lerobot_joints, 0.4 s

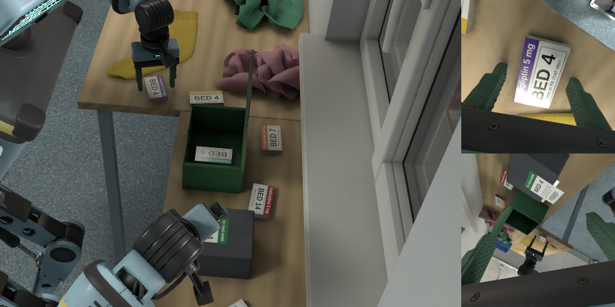R joints 85 63 -30 114 111 -84 97, 465 -246 236, 11 67 -73, -72 -45 -53, 110. L joints 105 89 -91 137 77 -78 -25, 327 378 23, 0 0 -100, -96 -28 0, 72. Torso joints 341. Base. Camera 499 -869 1070, 2 70 -72, 100 4 6
{"right_j1.pos": 85.3, "right_j2.pos": 63.2, "right_j3.pos": -30.4, "right_j4.pos": 114.5, "right_j5.pos": 111.0, "right_j6.pos": -84.4, "right_j7.pos": 96.7, "right_grip.pos": 100, "left_j1.pos": 105.1, "left_j2.pos": 89.2, "left_j3.pos": -91.4, "left_j4.pos": 136.5, "left_j5.pos": 76.9, "left_j6.pos": -77.9, "left_j7.pos": -25.0, "left_grip.pos": 65, "t1.pos": 341.1, "forward.pos": 0.0, "left.pos": 0.0, "turn_left.pos": 0.0}

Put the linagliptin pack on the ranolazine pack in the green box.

{"right_j1.pos": 85.3, "right_j2.pos": 63.1, "right_j3.pos": -30.4, "right_j4.pos": 114.4, "right_j5.pos": 111.0, "right_j6.pos": -84.4, "right_j7.pos": 96.7, "right_grip.pos": 100, "left_j1.pos": 103.9, "left_j2.pos": 88.5, "left_j3.pos": -92.1, "left_j4.pos": 136.0, "left_j5.pos": 75.4, "left_j6.pos": -76.7, "left_j7.pos": -24.5, "left_grip.pos": 65, "t1.pos": 341.1, "forward.pos": -0.2, "left.pos": 0.2, "turn_left.pos": 0.0}
